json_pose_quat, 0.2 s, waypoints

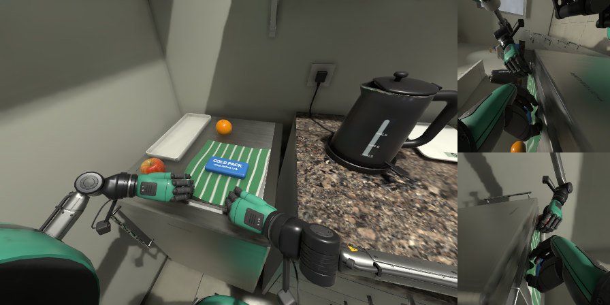R 374 82 863, 68 22 -70, -12 97 19, 27, tips 10 23 124, 21 66 126, 4 64 125, -12 64 122, -28 67 109. L 375 274 862, 69 -17 -70, 6 98 -18, 31, tips 8 -21 124, 20 -69 125, 4 -65 125, -13 -65 122, -28 -67 109. Base. Camera 156 28 1263, 70 27 -66, 32 -95 -5
{"right": {"position": [0.374, 0.082, 0.863], "rotation": [0.372, -0.019, 0.921, 0.112], "gripper": 0.027, "thumb": [0.010, 0.023, 0.124], "index": [0.021, 0.066, 0.126], "middle": [0.004, 0.064, 0.125], "ring": [-0.012, 0.064, 0.122], "little": [-0.028, 0.067, 0.109]}, "left": {"position": [0.375, 0.274, 0.862], "rotation": [0.376, -0.007, 0.922, -0.095], "gripper": 0.031, "thumb": [0.008, -0.021, 0.124], "index": [0.020, -0.069, 0.125], "middle": [0.004, -0.065, 0.125], "ring": [-0.013, -0.065, 0.122], "little": [-0.028, -0.067, 0.109]}, "base": [0.000, 0.000, 0.000]}

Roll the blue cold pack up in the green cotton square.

{"right": {"position": [0.375, 0.085, 0.860], "rotation": [0.368, -0.014, 0.922, 0.123], "gripper": 0.017, "thumb": [0.015, 0.028, 0.125], "index": [0.021, 0.060, 0.126], "middle": [0.004, 0.059, 0.125], "ring": [-0.012, 0.059, 0.122], "little": [-0.028, 0.062, 0.109]}, "left": {"position": [0.377, 0.271, 0.858], "rotation": [0.372, -0.013, 0.922, -0.109], "gripper": 0.021, "thumb": [0.015, -0.027, 0.125], "index": [0.021, -0.064, 0.125], "middle": [0.004, -0.060, 0.125], "ring": [-0.013, -0.059, 0.122], "little": [-0.028, -0.062, 0.109]}}
